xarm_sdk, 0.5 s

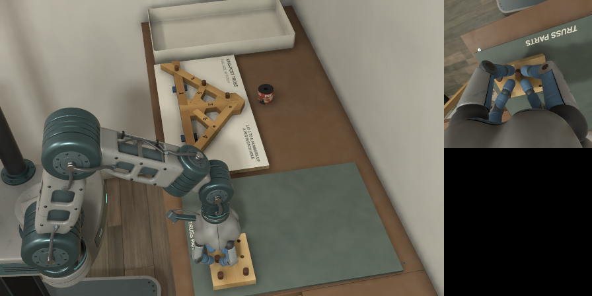R 465 -103 61, 0 0 -100, 81 59 0, 24, tips 0 -22 157, 21 0 157, 0 21 158, -22 0 157. Base. Camera 472 -750 1115, 1 68 -73, 100 -3 -2
arm.set_servo_cartesian([464.8, -102.8, 60.7, 180.0, 0.1, 125.9])
arm.set_gripper_position(126)
arm.move_thumb(0.0, -21.6, 157.1)
arm.move_index(21.2, 0.0, 157.4)
arm.move_middle(0.0, 21.1, 157.6)
arm.move_ring(-21.5, 0.0, 157.5)
base.move(0.0, 0.0, 0.0)

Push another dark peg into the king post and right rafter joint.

arm.set_servo_cartesian([464.9, -102.9, 48.4, 179.9, 0.1, 125.9])
arm.set_gripper_position(80)
arm.move_thumb(0.0, -19.6, 157.1)
arm.move_index(17.2, 0.0, 156.4)
arm.move_middle(0.0, 16.5, 156.6)
arm.move_ring(-17.7, 0.0, 156.5)
